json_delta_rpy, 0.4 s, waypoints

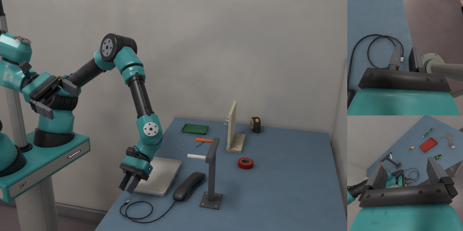R 509 -247 1225, 95 4 -31, -8 -93 -36, 94. L 607 -106 886, -7 -79 -61, -100 9 0, 23. Camera 1278 -979 1603, -45 81 -39, 88 48 -1

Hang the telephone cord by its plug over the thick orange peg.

{"left": {"position": {"x": -3.3, "y": 3.1, "z": -46.0}, "rotation": {"roll": 0.0, "pitch": 0.0, "yaw": 0.1}}}
